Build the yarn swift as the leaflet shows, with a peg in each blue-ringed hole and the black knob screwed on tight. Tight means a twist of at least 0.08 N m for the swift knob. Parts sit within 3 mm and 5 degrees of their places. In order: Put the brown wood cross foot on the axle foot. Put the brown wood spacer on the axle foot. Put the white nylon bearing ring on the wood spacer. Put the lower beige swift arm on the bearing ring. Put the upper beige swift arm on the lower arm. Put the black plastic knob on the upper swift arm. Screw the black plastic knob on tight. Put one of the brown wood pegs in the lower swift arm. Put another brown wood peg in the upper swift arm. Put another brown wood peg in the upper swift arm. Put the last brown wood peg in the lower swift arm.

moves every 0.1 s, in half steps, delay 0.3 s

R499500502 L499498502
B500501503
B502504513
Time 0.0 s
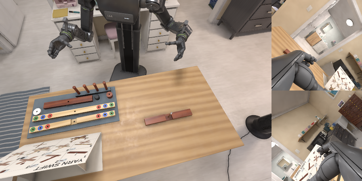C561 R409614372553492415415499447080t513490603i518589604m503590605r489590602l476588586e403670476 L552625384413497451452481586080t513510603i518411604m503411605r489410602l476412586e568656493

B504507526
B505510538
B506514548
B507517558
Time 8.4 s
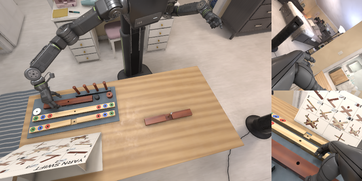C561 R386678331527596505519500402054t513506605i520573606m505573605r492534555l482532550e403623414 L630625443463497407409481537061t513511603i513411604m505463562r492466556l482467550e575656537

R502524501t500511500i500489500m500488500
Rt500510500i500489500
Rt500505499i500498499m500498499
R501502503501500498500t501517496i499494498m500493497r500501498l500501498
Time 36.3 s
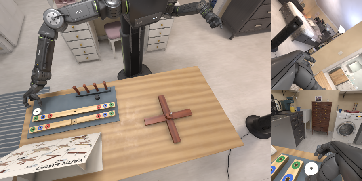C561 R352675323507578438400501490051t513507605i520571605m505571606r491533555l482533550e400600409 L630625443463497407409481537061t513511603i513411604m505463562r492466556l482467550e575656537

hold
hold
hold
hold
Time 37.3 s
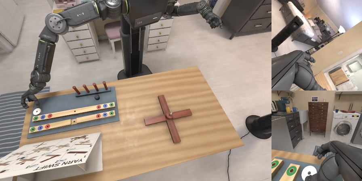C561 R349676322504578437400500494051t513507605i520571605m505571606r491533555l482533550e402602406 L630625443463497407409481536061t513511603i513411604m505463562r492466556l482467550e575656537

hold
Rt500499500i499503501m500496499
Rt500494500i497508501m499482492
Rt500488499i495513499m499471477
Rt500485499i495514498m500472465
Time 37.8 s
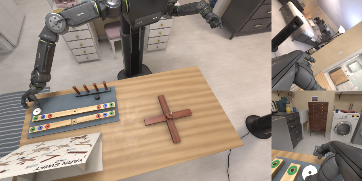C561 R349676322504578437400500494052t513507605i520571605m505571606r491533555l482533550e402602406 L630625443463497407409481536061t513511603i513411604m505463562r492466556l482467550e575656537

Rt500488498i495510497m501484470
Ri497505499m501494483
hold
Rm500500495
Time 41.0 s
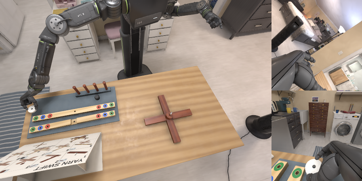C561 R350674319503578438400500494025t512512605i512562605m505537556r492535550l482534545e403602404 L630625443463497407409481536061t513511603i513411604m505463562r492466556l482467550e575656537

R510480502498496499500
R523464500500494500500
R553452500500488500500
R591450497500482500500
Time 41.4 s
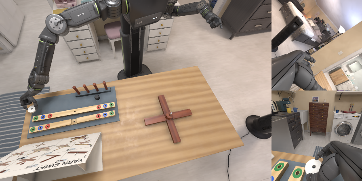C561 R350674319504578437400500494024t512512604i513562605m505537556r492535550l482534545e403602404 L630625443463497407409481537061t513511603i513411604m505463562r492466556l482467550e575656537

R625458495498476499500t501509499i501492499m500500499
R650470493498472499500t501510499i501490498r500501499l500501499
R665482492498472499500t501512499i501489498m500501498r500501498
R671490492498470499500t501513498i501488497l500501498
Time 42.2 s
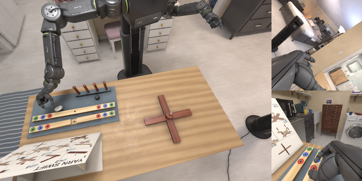C561 R381665317515578439403500475011t513521604i514553604m505538554r492536548l482535544e397598417 L630625443463497407409481536061t513511603i513411604m505463562r492466556l482467550e575656537

Rt500497500r500500502
R532500501m500500502r500500502l501500501
Rl501500501
Rm500500502r500500502l500500501
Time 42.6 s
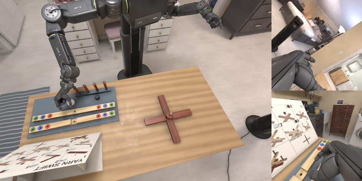C561 R408664316525578442408500461017t512519605i513561606m505537560r492534553l482533548e398598415 L630625443463497407409481536061t513511603i513411604m505463562r492466556l482467550e575656537

Rl500500502
R499498502500498500500t500497500i500503499m500500501
R495498507498492499500t500491500i500509499
R489496513498484499500t500487500i500513500
R479498522496474499500t500489500
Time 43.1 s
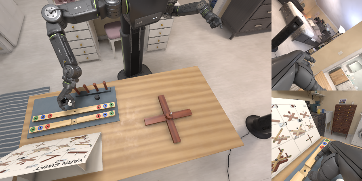C561 R410665316526578443409500459018t512518604i513561606m505536561r492534555l482533549e398598414 L630625443463497407409481537061t513511603i513411604m505463562r492466556l482467550e575656537

R470500530496462499500
R462504539495454496500
R456510544495448496500
R455514547493444495500
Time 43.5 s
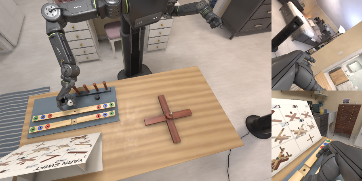C561 R409664317530577444412500453035t512507604i513573605m505536562r492534556l482533550e397598417 L630625443463497407409481537061t513511603i513411604m505463562r492466556l482467550e575656537

R453520547493444495500
R452524549496444494500
R455530547496444494500
R461534543498448495500
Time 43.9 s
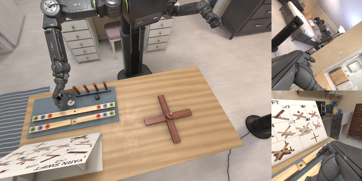C561 R403666323546575452427500431038t512504604i513574606m505536562r492534556l482533550e395595424 L630625443463497407409481537061t513511603i513411604m505463562r492466556l482467550e575656537

R469536538498454495500
R480536527498464495500
R492532516499474497500
R497520508
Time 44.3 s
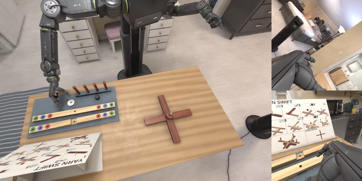C561 R397671331560572466451500413038t512504604i513574606m505536562r492534556l482533550e395596424 L630625443463497407409481537061t513511603i513411604m505463562r492466556l482467550e575656537

hold
R502502501500498500500
R501500503
hold
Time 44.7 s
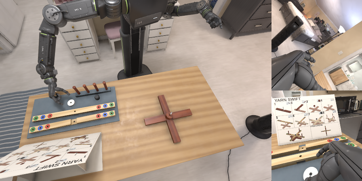C561 R394676335567571476466500406038t512504604i513574606m505536562r492534556l482533550e397600419 L630625443463497407409481537061t513511603i513411604m505463562r492466556l482467550e575656537

hold
hold
R507514498
R514530497e510506474
R519542494e515510459
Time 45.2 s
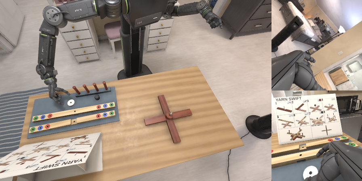C561 R394676335567571477467500406038t512504604i513574606m505536562r492534556l482533550e397600418 L630625443463497407409481537061t513511603i513411604m505463562r492466556l482467550e575656537

R522548493t500504500i500498500e518512449
R519544494t500510500i500492500
R517538495t500513500i500489500
R511524498i500489500
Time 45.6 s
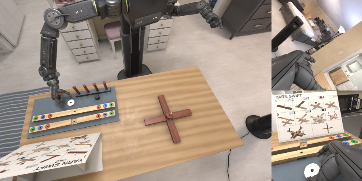C561 R396680334567570477467500405038t512504604i513574606m505536562r492534556l482533550e398601415 L630625443463497407409481537061t513511603i513411604m505463562r492466556l482467550e575656537

Rt500503500i500497500
Rt500507499i501494499m500500498r500500498l500500498
Rt500511498i501489498m500500497l501500498
Rt500509498i501491498r500500497
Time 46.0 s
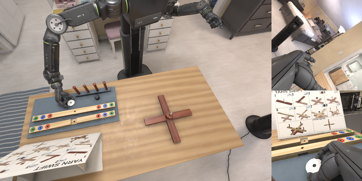C561 R398687333567571477467500406024t513514605i513565606m505536562r492534556l482533550e401603409 L630625443463497407409481537061t513511603i513411604m505463562r492466556l482467550e575656537

R502498501t500510498i501490498m500500497l501500498
R502490501r500500498
R501476503t499506500i500494500m500500497r500500498l500500498
R499456502t500502500i500497500r500500498l500500498
R499440502m500500498r500500498e483472541 Le499500502
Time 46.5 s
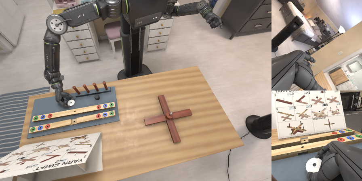C561 R398687333567571477467500406022t513515604i513565605m505537559r492534553l483533548e401603408 L630625443463497407409481537061t513511603i513411604m505463562r492466556l482467550e575656537

R499436502t501504500m500501499r500501499l500501499
R500442500t501506499i501495499r500501499
R501458498t501507499i501493499m500501499l500501499
Rt501508499i501492499m500500498r499501498
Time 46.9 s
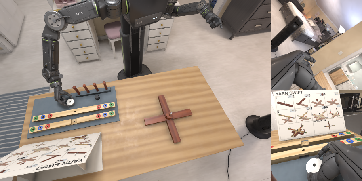C561 R398682333567571477467500406024t512514604i513565605m505537556r492534550l482533545e399601413 L630625443463497407409481536061t513511603i513411604m505463562r492466556l482467550e575656537

Rt500509499i500491499m500500498l500501498
Rt500505500i500495500
Rt500503500i500497500m500500501l500500499
R501498503r500500501l500499501
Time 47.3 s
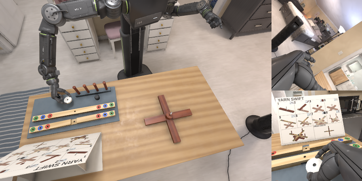C561 R398675333567571477467500406023t513515604i513565605m505538554r492535549l482534544e397597417 L630625443463497407409481536061t513511603i513411604m505463562r492466556l482467550e575656537

Rt501506499i501493499m500500502
Rt501507499
Ri500493499
hold
hold
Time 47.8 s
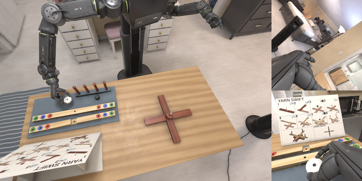C561 R398675333567571477467500406023t513515605i513565605m505537555r491535549l482534544e397597417 L630625443463497407409481537061t513511603i513411604m505463562r492466556l482467550e575656537

hold
hold
hold
R501500503
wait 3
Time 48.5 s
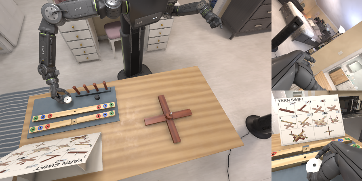C561 R398675333567571477467500406023t513515605i512565605m505538555r491535549l482534544e397597417 L630625443463497407409481537061t513511603i513411604m505463562r492466556l482467550e575656537

R502518501
R502536501
R502550501
R502554501t500508499
R500548500t500509498i501491499m500500499
R500538500t500507499i501493499
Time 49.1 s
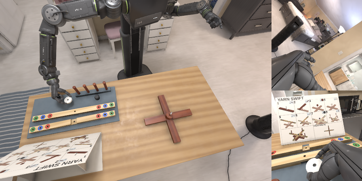C561 R398677333567571477467500406023t513515605i512565605m505538555r491535549l482534544e398598416 L630625443463497407409481537061t513511603i513411604m505463562r492466556l482467550e575656537

R502524501t500502500i500498500
Rt500499500i500501500m500500501
Rt501498500i500501500m500500501
Rt501498500i500502500
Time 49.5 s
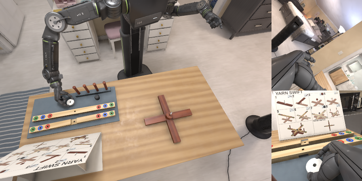C561 R398684333567570477467500405023t512515604i512565605m505538555r491535549l482534544e400602409 L630625443463497407409481537061t513511603i513411604m505463562r492466556l482467550e575656537

Rt500498500i500502500
Rt500497500i500504500
Rt500496500i500502500m500499503r500500502l500499502
Rt500497500m500499504r500500503l500499503
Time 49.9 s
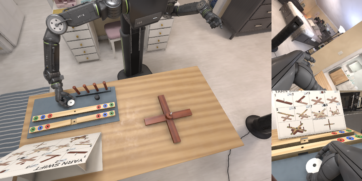C561 R398687333567571477467500406026t513513604i512567605m505538555r491535549l482534544e401603408 L630625443463497407409481537061t513511603i513411604m505463562r492466556l482467550e575656537

Rm500500505r500500503
Rm500500504r500500503l500500503
R500500500
R500502500r500500502
R502504501l501500501
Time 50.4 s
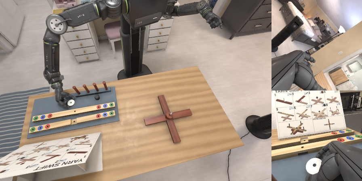C561 R398687333567571477467500406031t513509605i512569605m505537559r491535552l481533547e401603408 L630625443463497407409481536061t513511603i513411604m505463562r492466556l482467550e575656537

Rl501500501
Rr500499501
hold
R502500501
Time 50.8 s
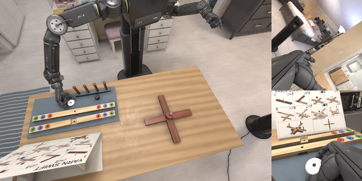C561 R398687333567571477467500406031t513509605i512569605m505537562r491535554l482533549e401603407 L630625443463497407409481537061t513511603i513411604m505463562r492466556l482467550e575656537

Rt499506500i500494500
Rt499507500i500492500
Rt500506500i501494500
Rt500511499i501490499m500500498r500500498l500500498
Rt500514498i501487498m500500497
Rt500511498i501490498r500500498l501500498
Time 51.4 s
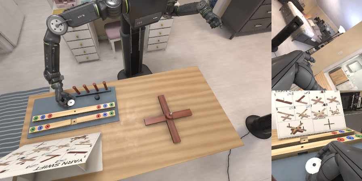C561 R398687333567571477467500406028t513511605i513568605m505537562r491534555l482533550e401603407 L630625443463497407409481537061t513511603i513411604m505463562r492466556l482467550e575656537

Rt500512498i501489498m500500497r500500498l501501498
Ri501488498r500500498
Rt499507499i500492499m500500497r500500498l500500498
Rt499509499i500491499r500500498l500500498
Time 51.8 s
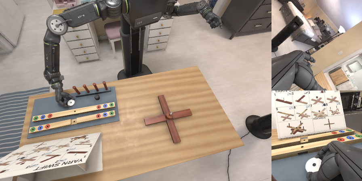C561 R398687333567571477467500406022t514515605i513564605m505537559r491534553l482533548e401603407 L630625443463497407409481537061t513511603i513411604m505463562r492466556l482467550e575656537

Rt499508499i500492499m500500497r500500498
Rt500509498i501491498r500500498l500500498
Rt500511498i501489498m500500498r500501498
Rt500512498i501488498m500501498l500501499
Rt500508499i501492499r500501498l500501499
R501494503t500510499i501490499
R501484503t500511498i501489498r500501499l500501499
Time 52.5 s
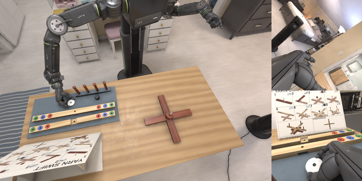C561 R398687333567571477467500406023t514515604i513564605m505537553r492535548l482534544e401603407 L630625443463497407409481537061t513511603i513411604m505463562r492466556l482467550e575656537

R502466501t499507499i500493499
R502448501t500504499i500496499m500500501
R500438500m500500502r500500501l501499501
R499436502t501506499i501494499
R499450502t501508499i501492499
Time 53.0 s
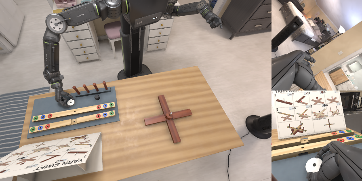C561 R398686333567571477467500406023t513515604i513564605m505538553r492535547l482535543e400602409 L630625443463497407409481537061t513511603i513411604m505463562r492466556l482467550e575656537

R500468500t501509499i501491499m500500499
Rt501510499i501490499r500501499l500501500
Rt501506500i500494500
R502496501t501504500i500496500
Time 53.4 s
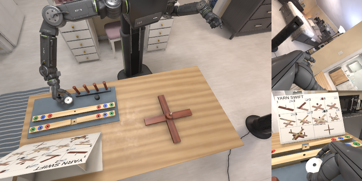C561 R398677333567571477467500406024t513514604i513564605m505538554r492535548l482534543e397598416 L630625443463497407409481537061t513511603i513411604m505463562r492466556l482467550e575656537

Rm500500501r500499501l500499501
hold
R504488499t500507499i500493499m500500502
R510470497
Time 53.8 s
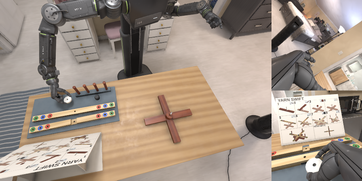C561 R398675333567571477467500406024t513514605i513564605m505538553r492536547l482535543e397597417 L630625443463497407409481536061t513511603i513411604m505463562r492466556l482467550e575656537

R531452490
R561438478
R596436465500498500500t500508499i501492499
R625444454t501510499i502490499m500500499
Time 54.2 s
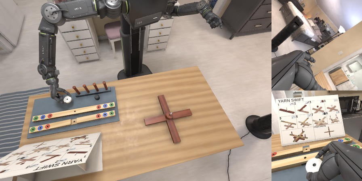C561 R398674333567571477467500406023t513515605i512564605m505538555r492535549l482534544e397596418 L630625443463497407409481536061t513511603i513411604m505463562r492466556l482467550e575656537

R648456450498498499500t501511498i502489498m500500498r499501499l500501499
R658468451498498499500t501512498i502487498
R664476460t501514497i502486497
R667482467m500500499r500500499
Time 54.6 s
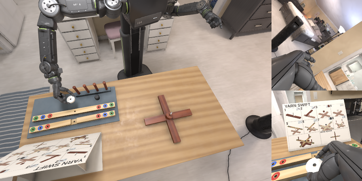C561 R408666329567571477467500406023t513515605i512564605m505538555r492535549l482534544e397591419 L630625443463497407409481536061t513511603i513411604m505463562r492466556l482467550e575656537

R669486474i501486497
R671490479
R672492484
R672494488
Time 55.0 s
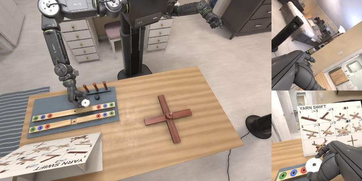C561 R436661321567571477468500405023t513515604i513564605m505538553r491536548l481535543e399590414 L630625443463497407409481536061t513511603i513411604m505463562r492466556l482467550e575656537

R672498490
R669500491498500499500
R669500491
R670500490
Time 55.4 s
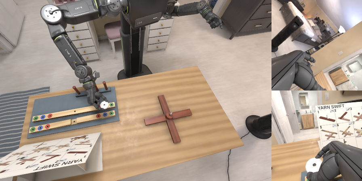C561 R463659318567571477468500405023t513515604i512563605m505538553r491536547l481535543e402596404 L630625443463497407409481536061t513511603i513411604m505463562r492466556l482467550e575656537

R672500490t500510499i501490499
R672500488t500506499i501494499e605586423
R672498488t500508499i501492499m500500501r500500501
R671494488t501509499i501490499
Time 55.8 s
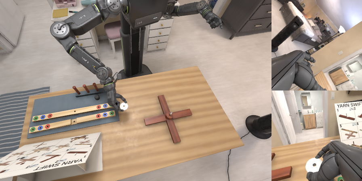C561 R489660316567571477468499405023t513515604i512563605m505538553r491536547l481535543e411610393 L630625443463497407409481536061t513511603i513411604m505463562r492466556l482467550e575656537

R671492488t501511498i501489498r500501500
R669490487498502499500t501513498i501488498m500500499e648546443
R660494486t501514497i502487497r500500499
R647502488t501515497i502486497
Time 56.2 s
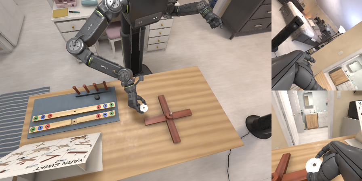C561 R516660313567571477468499405023t513515604i512564605m505538553r491536548l481535543e428623382 L631625443463497407409481536061t513511603i513411604m505463562r492466556l482467550e575656537

R619514490
R581528493
R546530497
R520522499
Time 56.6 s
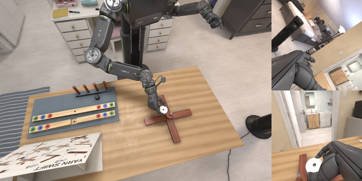C561 R542660311567571477468499405023t513515604i513563605m505538553r491536547l481535543e451630374 L631625443463497407409481536061t513511603i513411604m505463562r492466556l482467550e575656537

Rt501512498i501488498
Rt501508499i501492499
Rt500506499i500494499m500500501r500500501
Rm500500502l501499501
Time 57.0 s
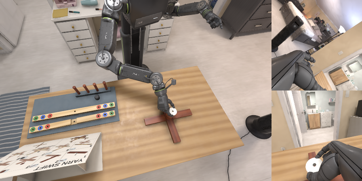C561 R553664310567570476467499405022t513515604i513563605m505538553r491536547l481535543e462633373 L631625443463497407409481536061t513511603i513411604m505463562r492466556l482467550e575656537

hold
Rm500500502r500499501
hold
R496498501
hold
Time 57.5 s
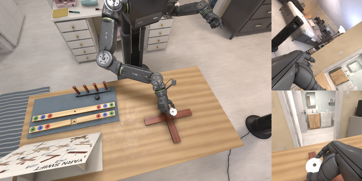C561 R553664310567570476467499405023t513514604i512564605m505538555r492536548l482534544e462633373 L631625443463497407409481536061t513511603i513411604m505463562r492466556l482467550e575656537

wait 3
R497502503
R497506503501500503500
R497510503
R497512503
